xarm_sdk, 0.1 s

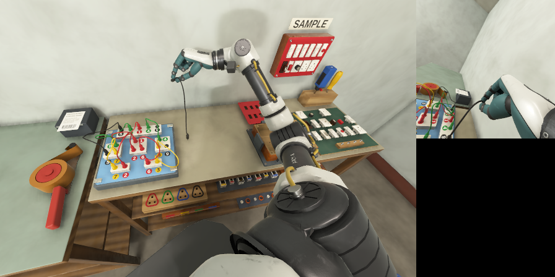R 566 -297 286, 33 61 -72, 58 47 66, 0, tips 15 38 124, 17 55 126, 7 44 66, -10 42 59, -22 41 53. Base. Head -38 46. Camera 95 -54 578, 48 -42 -77, -61 -79 5
arm.set_servo_cartesian([566.2, -297.2, 286.0, 137.4, -11.3, 139.6])
arm.set_gripper_position(0)
arm.move_thumb(14.6, 37.9, 124.4)
arm.move_index(16.5, 54.9, 125.8)
arm.move_middle(6.6, 44.0, 65.8)
arm.move_ring(-9.7, 42.0, 58.6)
arm.move_little(-21.6, 40.9, 53.1)
base.move(0.0, 0.0, 0.0)
head.move(-37.9, 46.2)

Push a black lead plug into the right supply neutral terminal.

arm.set_servo_cartesian([550.5, -348.6, 313.7, 141.9, -17.0, 134.9])
arm.move_thumb(15.6, 44.3, 122.7)
arm.move_index(17.5, 48.3, 123.7)
arm.move_middle(6.6, 44.0, 66.2)
arm.move_ring(-9.8, 42.1, 58.6)
arm.move_little(-21.3, 40.9, 53.0)
